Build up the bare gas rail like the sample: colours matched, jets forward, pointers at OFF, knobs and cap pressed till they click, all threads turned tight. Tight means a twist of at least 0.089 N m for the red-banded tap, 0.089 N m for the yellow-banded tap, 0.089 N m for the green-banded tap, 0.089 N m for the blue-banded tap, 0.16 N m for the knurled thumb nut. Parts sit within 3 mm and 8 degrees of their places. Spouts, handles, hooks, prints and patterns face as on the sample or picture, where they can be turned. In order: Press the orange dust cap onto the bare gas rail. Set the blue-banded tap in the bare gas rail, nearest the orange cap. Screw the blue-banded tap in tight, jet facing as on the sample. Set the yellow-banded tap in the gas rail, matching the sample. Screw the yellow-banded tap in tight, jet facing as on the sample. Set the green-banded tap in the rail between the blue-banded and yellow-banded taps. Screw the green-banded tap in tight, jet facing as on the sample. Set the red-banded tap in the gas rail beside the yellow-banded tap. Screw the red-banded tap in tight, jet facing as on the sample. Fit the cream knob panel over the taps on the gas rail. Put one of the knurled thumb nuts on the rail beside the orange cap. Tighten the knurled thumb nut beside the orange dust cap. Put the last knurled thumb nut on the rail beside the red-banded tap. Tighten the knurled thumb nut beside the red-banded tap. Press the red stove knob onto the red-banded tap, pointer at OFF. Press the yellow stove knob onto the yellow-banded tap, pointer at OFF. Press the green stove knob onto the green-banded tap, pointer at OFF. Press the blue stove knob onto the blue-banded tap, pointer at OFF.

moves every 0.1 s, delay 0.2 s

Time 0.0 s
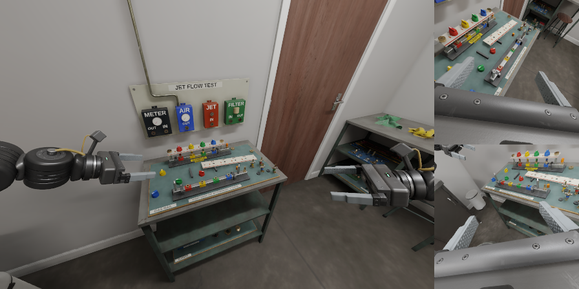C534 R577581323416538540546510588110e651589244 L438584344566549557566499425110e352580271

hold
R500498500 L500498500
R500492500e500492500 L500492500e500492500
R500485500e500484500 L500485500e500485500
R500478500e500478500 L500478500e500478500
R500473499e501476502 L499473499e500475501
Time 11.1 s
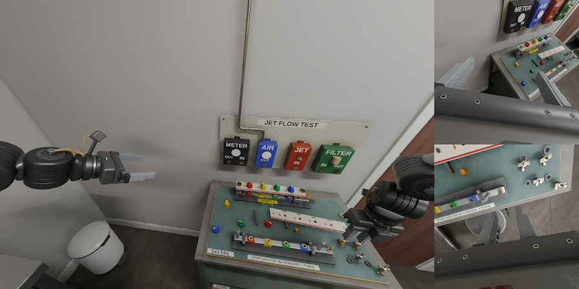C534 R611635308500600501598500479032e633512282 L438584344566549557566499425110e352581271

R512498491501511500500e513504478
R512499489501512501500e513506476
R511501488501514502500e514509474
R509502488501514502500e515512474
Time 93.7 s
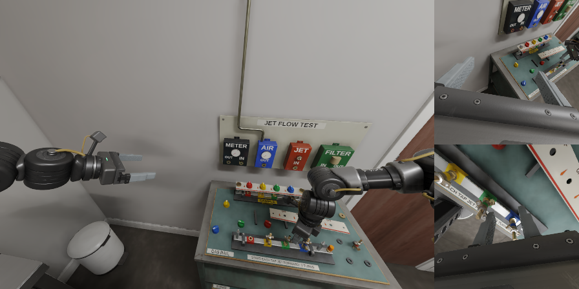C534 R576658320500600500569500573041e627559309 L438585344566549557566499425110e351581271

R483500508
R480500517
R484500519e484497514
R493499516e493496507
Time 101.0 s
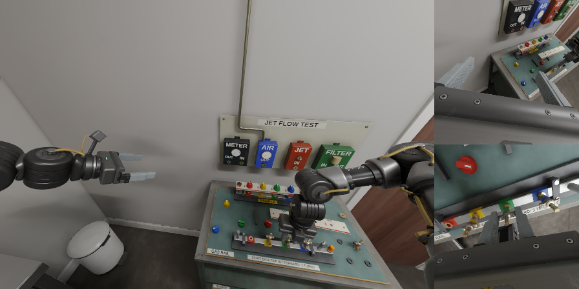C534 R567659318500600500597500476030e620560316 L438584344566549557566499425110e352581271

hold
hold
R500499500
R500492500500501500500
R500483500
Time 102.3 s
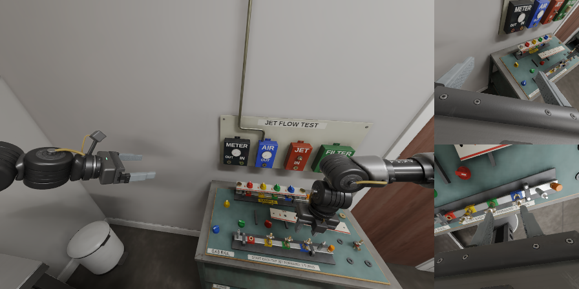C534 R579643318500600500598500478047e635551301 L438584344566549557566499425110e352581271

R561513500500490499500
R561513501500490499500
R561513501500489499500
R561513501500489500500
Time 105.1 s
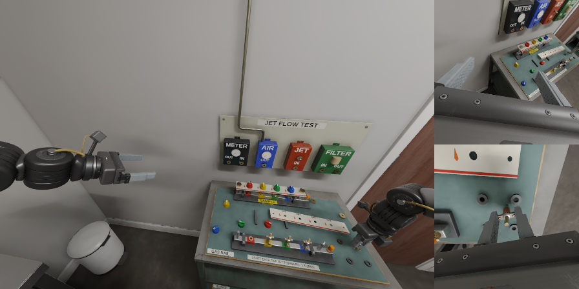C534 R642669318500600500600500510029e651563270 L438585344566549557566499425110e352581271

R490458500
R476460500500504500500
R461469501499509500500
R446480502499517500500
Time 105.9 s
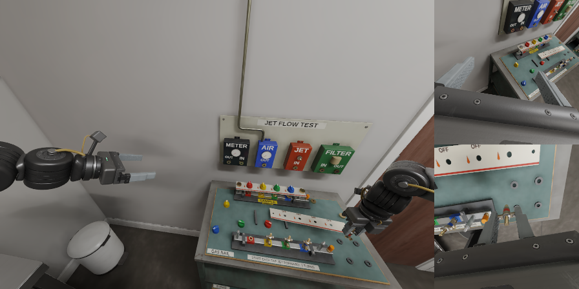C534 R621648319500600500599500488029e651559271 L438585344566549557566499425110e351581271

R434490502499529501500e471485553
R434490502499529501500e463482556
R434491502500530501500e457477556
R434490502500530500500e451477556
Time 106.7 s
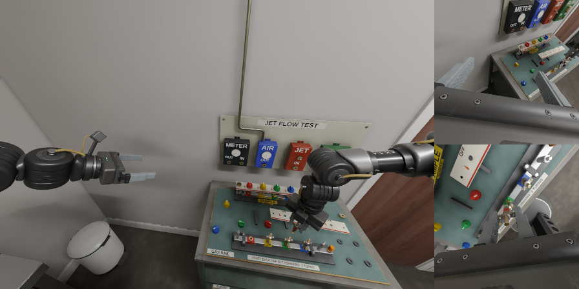C534 R571640321500600501563500422029e622547313 L438585344566549557566499425110e352581271

R441495502500526500500e440494529
R452508501500519500500e450506522
R465522500500512500500e463517517
R481534501500506501500e479527511
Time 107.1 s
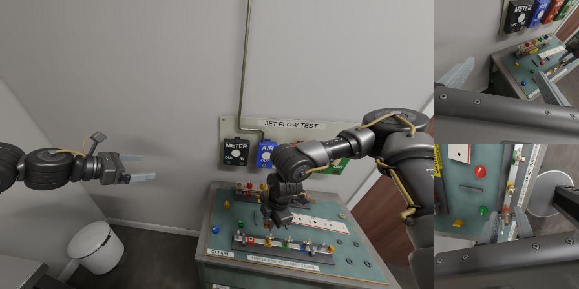C534 R542637322500600500523500403029e597543328 L438585344566549557566499425110e352581271

R493540501500503501500e489533506
R500536500e498528503
R501526500
R500513500
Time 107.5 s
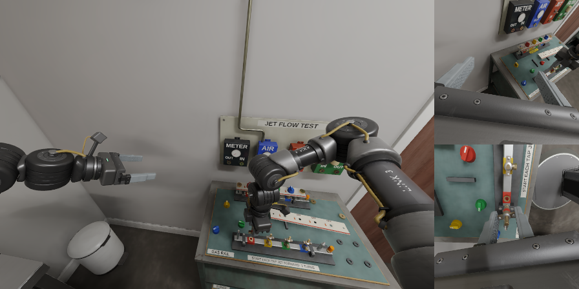C534 R532648323500600500512500401029e586554333 L438585344566549557566499425110e352581271

hold
hold
R501499500
hold
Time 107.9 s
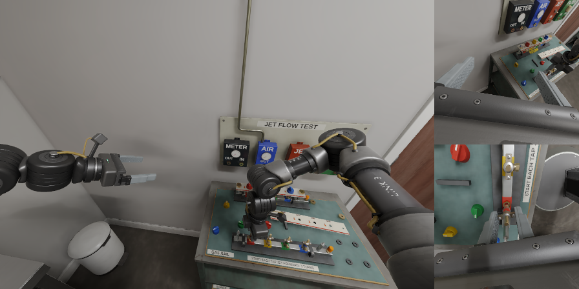C534 R532658323500600500512500401029e585560333 L438586344566549557566499425110e352582270

hold
R500503500
R500506499
R500507499500501500500
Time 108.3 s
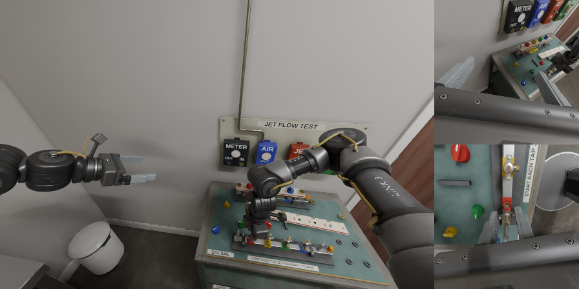C534 R532658323500600500512500401029e585560333 L438586344566549557566499425110e351582270

R500504500
R500502500
hold
hold
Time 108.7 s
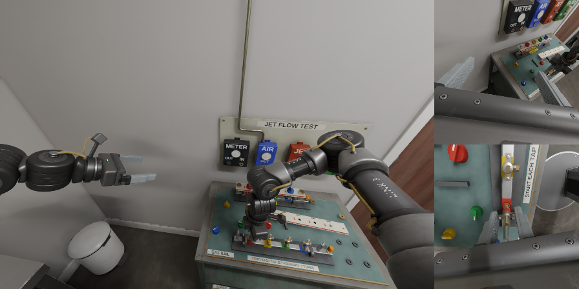C534 R532660323500600500511500401029e585562333 L438586344566549557566499425110e352582270

hold
R500501500500500500512
hold
hold
hold
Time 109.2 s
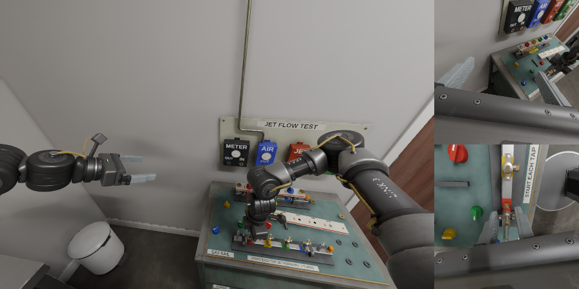C534 R532660323500600500511500401032e585562334 L438586344566549557566499425110e352582271

hold
hold
R501500500500488500500
R501500500500475500500
R500500500500462500500
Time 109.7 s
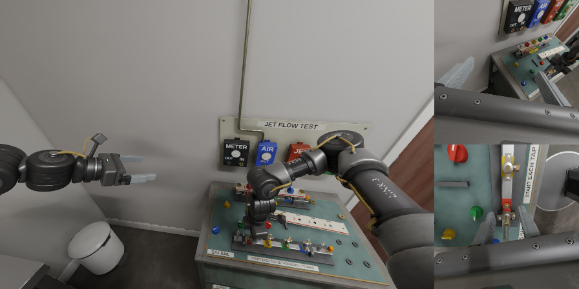C534 R532660323500600500512500401041e585562333 L438586344566549557566499425110e352582270

R500500500500453500500
R500500500500449500500e498494501
R500500500500448500500
R500499500500448500500
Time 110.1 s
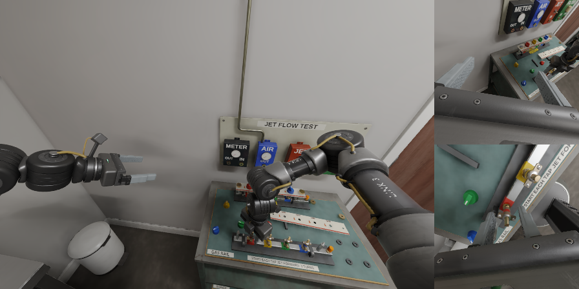C534 R532660323500600500564500423041e585562333 L438586344566549557566499425110e352582270

R500499500500448500500
R501500500500448500500e498495501
R501500499500448500500
R500500500500448500500
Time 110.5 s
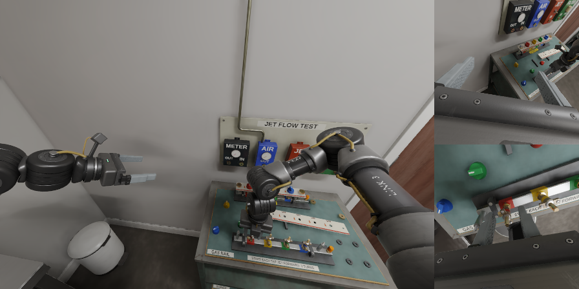C534 R532660323500600500599500485041e584560334 L438586344566549557566499425110e352582270

R499500500500449500500e497494501
R500500500500457500500
R501499499500466500500
R506500493500480501500
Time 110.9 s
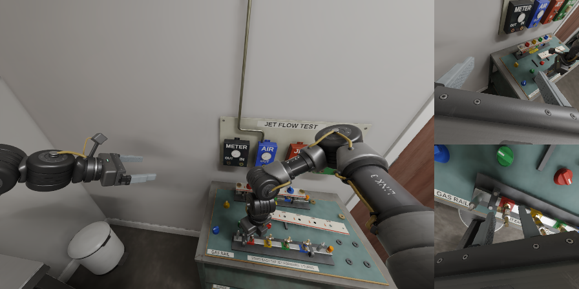C534 R532660323500600500584500554041e582558334 L438586344566549557566499425110e352582270

R510500487
R509500483
R502500482
R490500483
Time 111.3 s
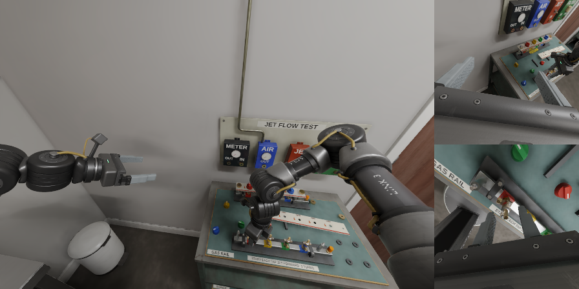C534 R535660319500600500569500573041e584558334 L438586344566549557566499425110e352582270

R480500486
R480500491
R484500498
R483500509
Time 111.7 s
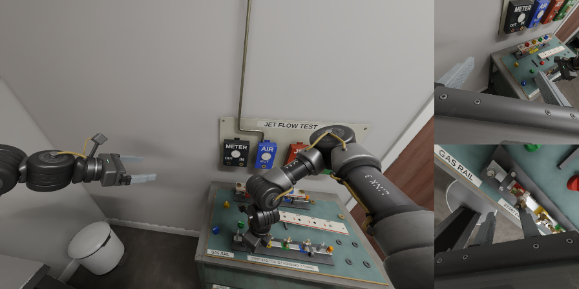C534 R530660313500600500569500573041e579559335 L438586344566549557566499425110e352582270

R481500517500500500500e484496502
R485500518e489493501
R494499515e497497501
R505499514e509499499
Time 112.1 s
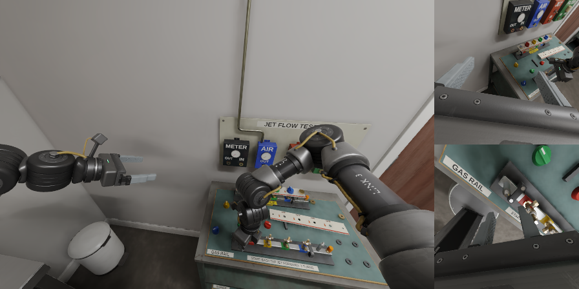C534 R524660316500600500569500572041e572559336 L438586344566549558566499425110e351582271

R513500515e515496498
R516501510e515499498
R514500503
R517500491
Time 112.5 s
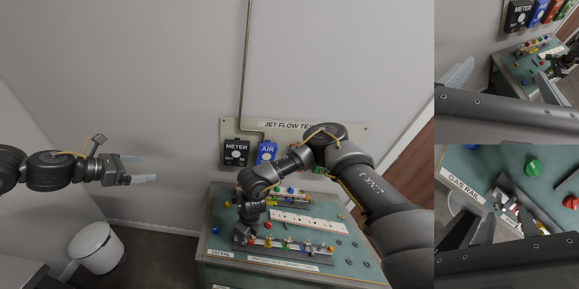C534 R525660322500600500569500573041e574558336 L438586344566549557566499425110e352582270

R520500482
R515499481
R506500485
R495500486
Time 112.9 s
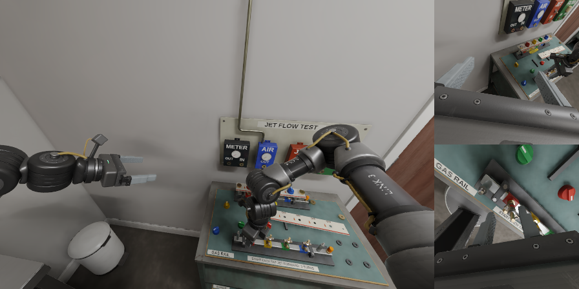C534 R533661319500600500569500573041e581558334 L438587344566549557566499425110e352582270

R487500486
R485500489
R486500496
R483500508
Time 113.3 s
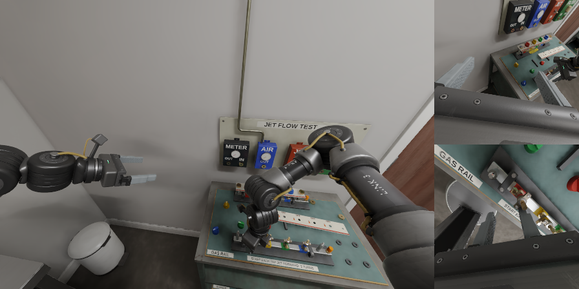C534 R530661313500600500569500573041e578559335 L438587344566549557566499425110e351582270

R480500518
R485500519
R495499515e499496500
R505499514e509494499
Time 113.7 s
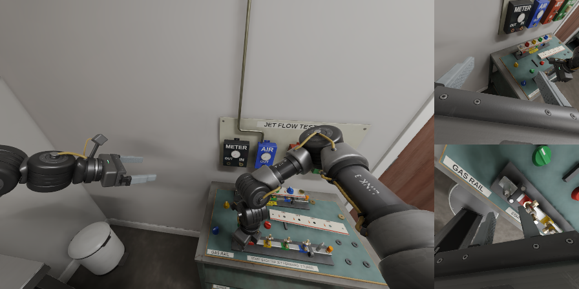C534 R523661317500600500569500572041e572560336 L438587344566549558566499425110e351582270

R513499515
R515500511
R514501502
R517500491
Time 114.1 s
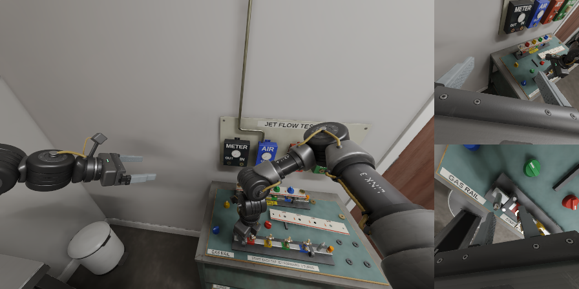C534 R526660323500600500569500572041e575557336 L438586344566549557566499425110e352582271

R520500482
R516500481
R506500485
R495500486
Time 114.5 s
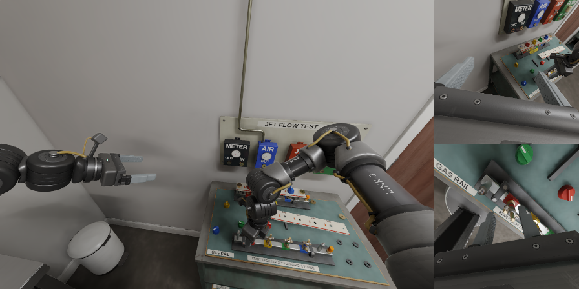C534 R533660319500600500569500573041e581558334 L438586344566549557566499425110e352582270

R487500485
R485500489
R486499497
R483499508
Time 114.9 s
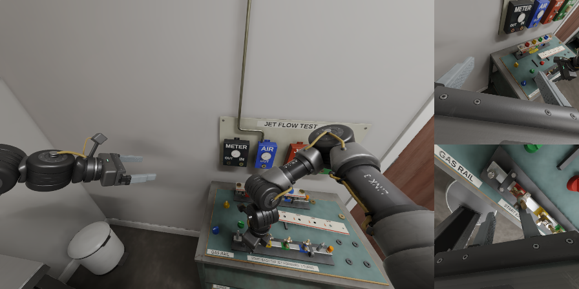C534 R531660314500600500569500573041e578559335 L438586344566549557566499425110e351582270

R480500518
R485500519e489496502
R494500515e498494500
R505500514
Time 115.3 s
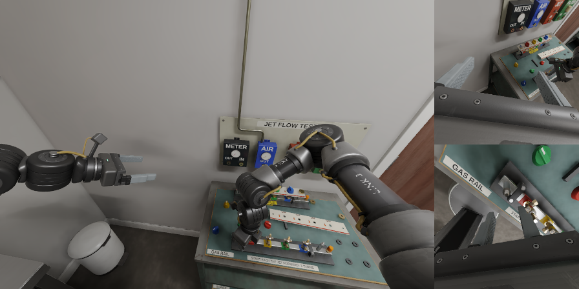C534 R523660317500600500569500572041e572559336 L438586344566549558566499425110e351582271

R512500514
R511499511
hold
hold
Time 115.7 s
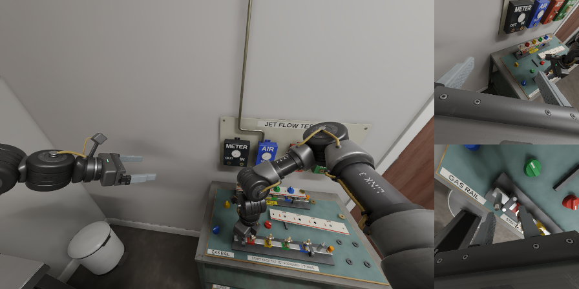C534 R526660323500600500569500572041e574557336 L438586344566549557566499425110e352582271

hold
R500500499
hold
hold
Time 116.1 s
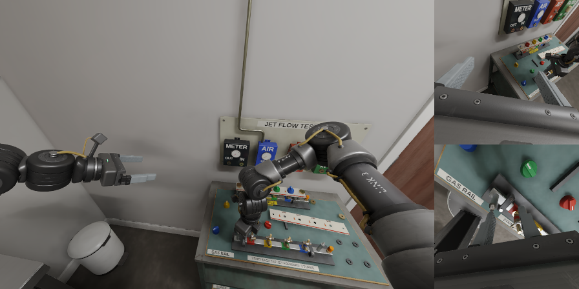C534 R526660323500600500569500573041e576557335 L438586344566549557566499425110e352582270

R501500499
hold
hold
R506500504
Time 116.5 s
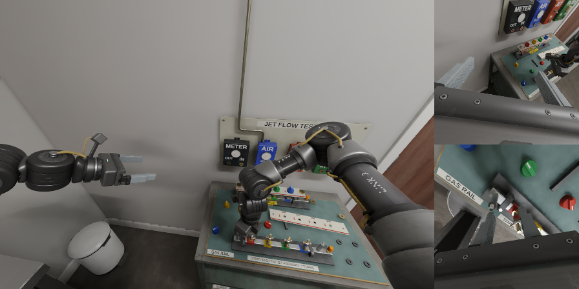C534 R526660323500600500569500573041e576557335 L438586344566549557566499425110e351582270

R511500508
R516500502
R517500493500498500500
R512500491500488500500
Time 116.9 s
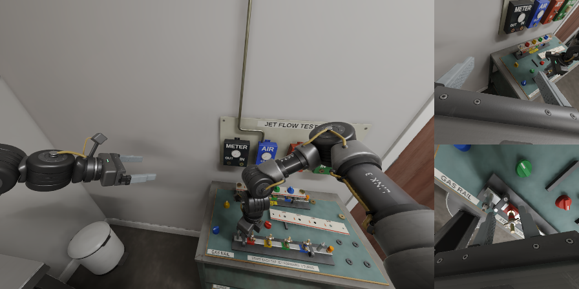C534 R529660325500600500569500573041e578557335 L438586344566549557566499425110e352582271

R504500496500477500500
R500500499500470500500
R500500501500471500500
R500500501500481500500
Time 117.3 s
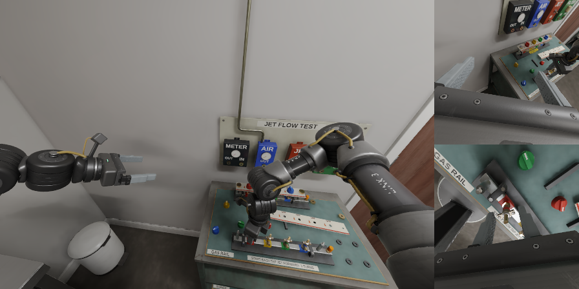C534 R533660322500600500552500585041e582557334 L438586344566549557566499425110e351582271

R500500500500492500500
hold
hold
hold
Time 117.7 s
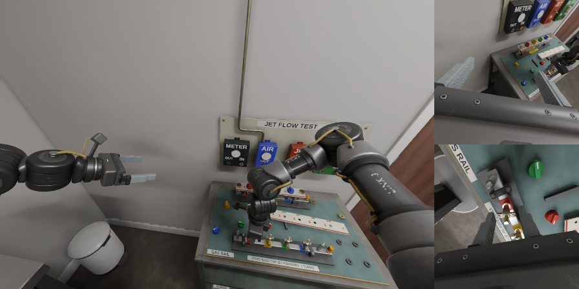C534 R533660322500600500531500595041e582557334 L438586344566549557566499425110e351582270

hold
hold
R500499501
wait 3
R499501500500504500500
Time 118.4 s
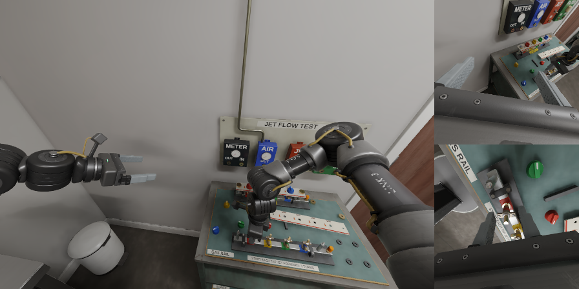C534 R533660323500600500531500595041e582556334 L438586344566549557566499425110e352582270

R499501499500509500500
R499501499500511500500
R500501500500510500500
R500501500500506500500
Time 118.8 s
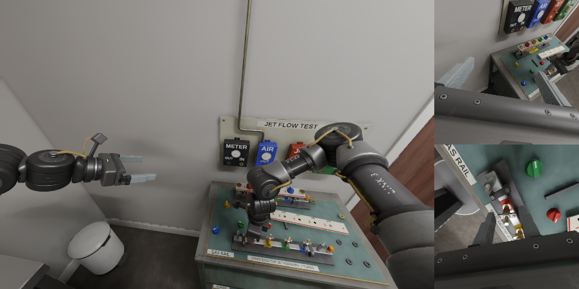C534 R532660323500600500536500593041e582557334 L438586344566549557566499425110e352582270

hold
hold
R500500500500500500484
hold
hold
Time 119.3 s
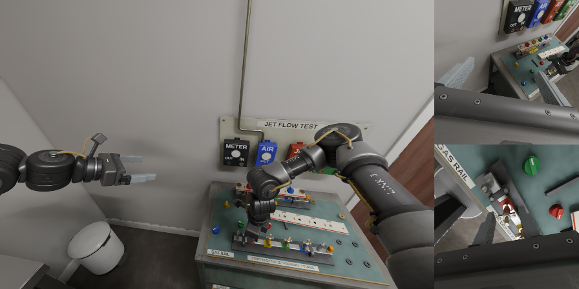C534 R532660323500600500545500589041e582557334 L438586344566549557566499425110e352582270

hold
R500500499500502500500
R500500499500510500500
R500500499500521500494
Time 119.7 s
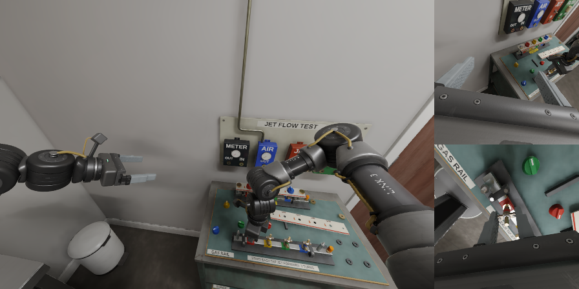C534 R532660323500600500545500589030e582557334 L438586344566549557566499425110e352582270

R500500499500532500500
R500500499500540500500
R500500499500544500500e500502500
R500500499500545500500
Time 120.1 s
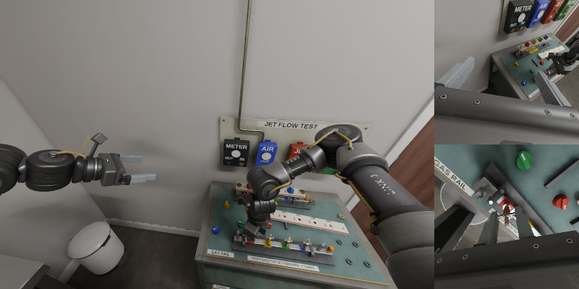C534 R532660323500600500567500574029e583558334 L438586344566549557566499425110e352582270

R500500499500545500500
R500500499500544500500
R500500499500536500500
R500500499500526500500
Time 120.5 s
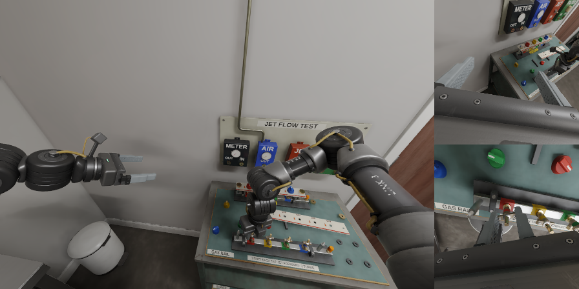C534 R532660323500600500598500521029e583559334 L438586344566549557566499425110e352582270

R500500499500518500500
R500500499500514500500e499497501
hold
R500500500500505500500
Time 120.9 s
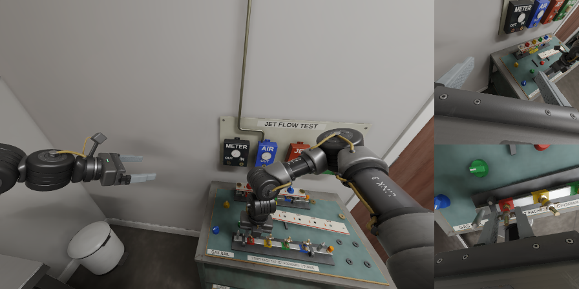C534 R532660322500600500598500482030e584561334 L438586344566549557566499425110e352582270

hold
hold
R500500500500502500511
hold
hold
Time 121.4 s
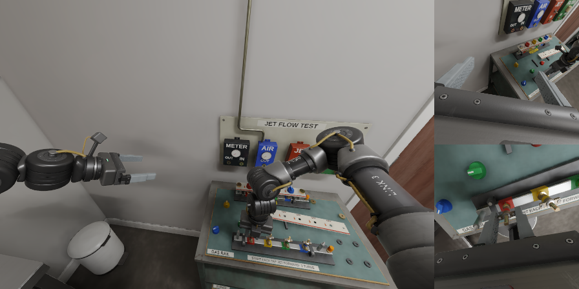C534 R532660322500600500597500476030e583560334 L438585344566549557566499425110e352581271

hold
R500495500
R500487500
R502475501500501500500
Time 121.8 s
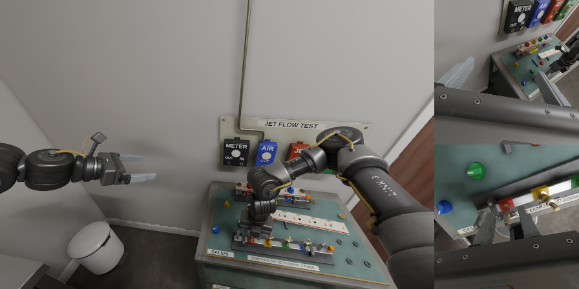C534 R532660322500600500597500474041e584560334 L438586344566549557566499425110e352581271

R507463502
R518466506499505500531
R534482510499513500500
R548502515499523500500
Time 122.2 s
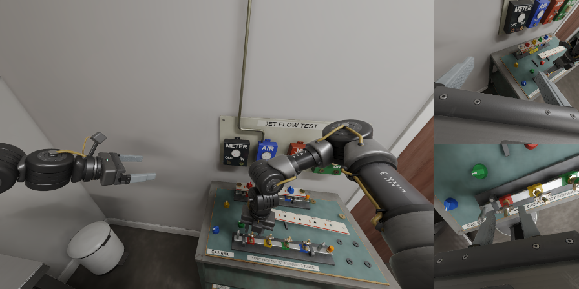C534 R533651323500600500596501473041e586552333 L438586344566549557566499425110e352581271

R557514518499532500500
R559520519498538500500e552513474
R560522519499541501500e550513470
R558521518500541501500e545513469
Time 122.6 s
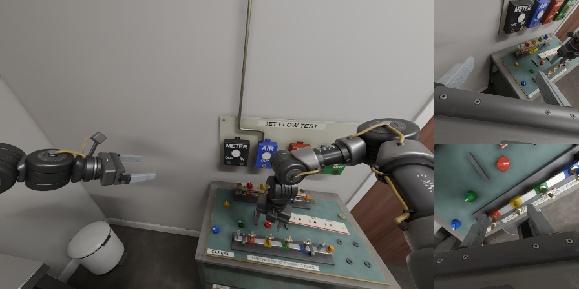C534 R550648328499600499585500447072e605551325 L438585344566549557566499425110e352581271

R559522518499540501500e540516469
R559520519499540501500e533511472
R559521519500540501500
R558520519500537500500
